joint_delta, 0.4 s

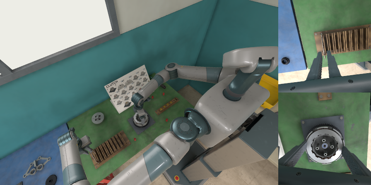R joints 73 -16 -97 83 74 -86 25, 427 247 94, 0 0 -100, -96 26 0, 109. L joints 87 96 -97 99 -90 79 2, 390 685 185, 0 -2 -100, 0 -100 2, 16. Torso joints 816. Base. Camera -1 473 1065, 53 -30 -80, -57 -82 -8

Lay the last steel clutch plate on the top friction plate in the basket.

R500500500501500499500490 L484496487499486472502500 B500500500
